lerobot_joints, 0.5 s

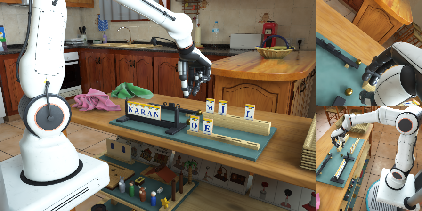R joints 23 5 110 15 39 -49, 615 -154 160, -1 1 -100, 100 0 -1, 23, tips 21 44 177, 33 88 178, 9 89 178, -14 57 94, -30 56 84. Torso joints 395. Camera -351 -650 425, 79 54 -29, 56 -83 -1
{"j1.pos": 22.7, "j2.pos": 4.5, "j3.pos": 109.7, "j4.pos": 14.7, "j5.pos": 39.3, "j6.pos": -49.5, "grip.pos": 17, "thumb_x.pos": 20.8, "thumb_y.pos": 44.0, "thumb_z.pos": 176.6, "index_x.pos": 33.3, "index_y.pos": 88.5, "index_z.pos": 178.2, "middle_x.pos": 9.3, "middle_y.pos": 88.7, "middle_z.pos": 178.0, "ring_x.pos": -13.8, "ring_y.pos": 57.3, "ring_z.pos": 93.6, "little_x.pos": -30.5, "little_y.pos": 55.7, "little_z.pos": 84.5, "t1.pos": 394.8}

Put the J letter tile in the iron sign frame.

{"j1.pos": 29.9, "j2.pos": 20.4, "j3.pos": 89.7, "j4.pos": 15.7, "j5.pos": 46.4, "j6.pos": -58.5, "grip.pos": 17, "thumb_x.pos": 20.9, "thumb_y.pos": 44.8, "thumb_z.pos": 176.7, "index_x.pos": 33.3, "index_y.pos": 88.4, "index_z.pos": 178.2, "middle_x.pos": 9.2, "middle_y.pos": 88.8, "middle_z.pos": 178.0, "ring_x.pos": -13.8, "ring_y.pos": 57.4, "ring_z.pos": 93.7, "little_x.pos": -30.2, "little_y.pos": 55.6, "little_z.pos": 84.5, "t1.pos": 394.8}
